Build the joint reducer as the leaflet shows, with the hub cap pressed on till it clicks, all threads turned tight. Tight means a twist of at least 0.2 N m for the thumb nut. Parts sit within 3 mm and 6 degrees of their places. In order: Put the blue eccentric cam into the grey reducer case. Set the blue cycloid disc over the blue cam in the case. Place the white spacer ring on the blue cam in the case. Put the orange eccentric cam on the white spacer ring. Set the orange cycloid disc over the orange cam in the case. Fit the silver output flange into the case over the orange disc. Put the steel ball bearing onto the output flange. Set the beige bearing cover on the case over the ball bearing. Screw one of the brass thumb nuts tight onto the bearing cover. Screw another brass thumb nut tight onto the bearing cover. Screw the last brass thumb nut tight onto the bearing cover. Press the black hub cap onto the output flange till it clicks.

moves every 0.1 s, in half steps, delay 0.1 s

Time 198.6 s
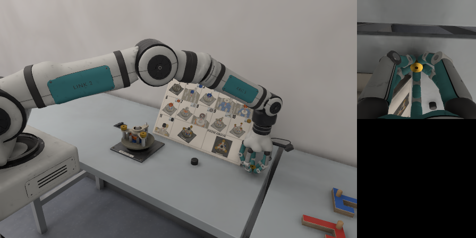C526 R577631440500600500401500487020t500483646i516495646m510515645r489516645l483494645e487532405

R497468500
R497482500
hold
hold
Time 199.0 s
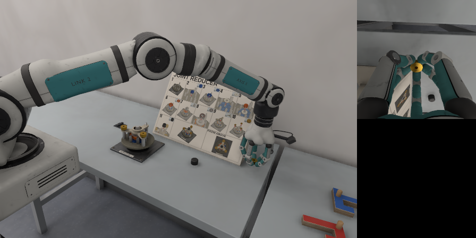C526 R576626440500600500401500487020t500483645i516494646m511514645r489515645l483494645e486530405

hold
R496478498500500497500
R494456500504500492500
R487440503507498484500t500511494i484506490r509486491
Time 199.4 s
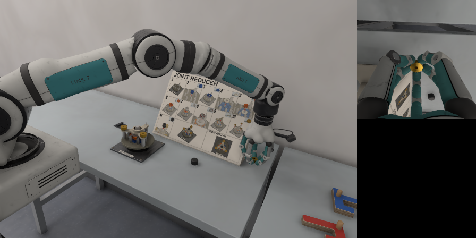C526 R576620440504600502401504487020t500483645i516494646m511514645r489515645l483494645e485525405

R478434508511498475500
R471436512513498468500t500512494i483506490m491487492l516506491
R463444512513496463500
R457450518516494460500
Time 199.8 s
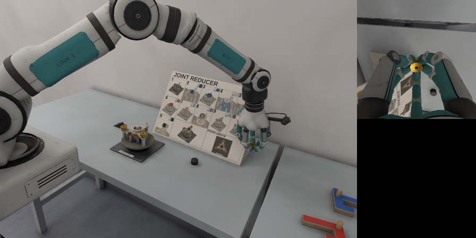C526 R572609442525596511405526486020t500483646i516495646m511515645r489515645l483494645e472502401

R442452525518492459500
R428456529518490459500
R409462535514488470500
R391470542507486486500
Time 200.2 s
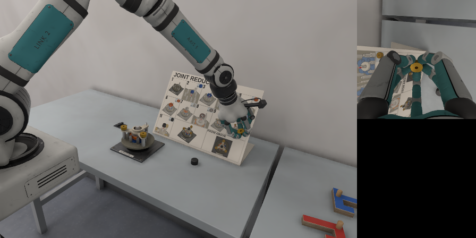C526 R554598451550583526418555483020t500483646i516495646m510515645r489515645l483494646e453484398

R382480547502482499500
R381490545498482504500
R379496542497480505500
R377498543495478507500
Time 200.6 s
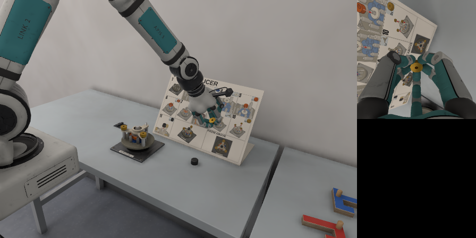C526 R527596460545584532421553471020t500483646i516495646m510515645r489516645l483494646e439477397

R378498545495478507500
R380500546497476505500i483504490m492486491l515507490
R381500551494474508500
R383498554490474513500
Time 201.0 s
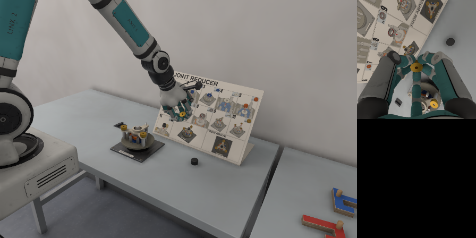C526 R504596470537586535425550457020t500483646i516494646m511514645r489516645l483494645e428473395

R396500553480476522500
R413502552466478531500
R425512550459478535500
R428524548456480534500
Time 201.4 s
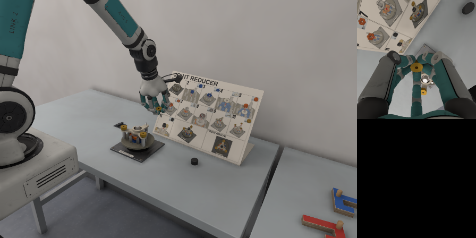C526 R481598482511598515427518434020t500483646i516494646m511514645r490516645l483494645e427475403

R443542538465484527500t500512493i484506490r508485490l515506491
R466558521477490516500
R485556507489496509500
R496538501
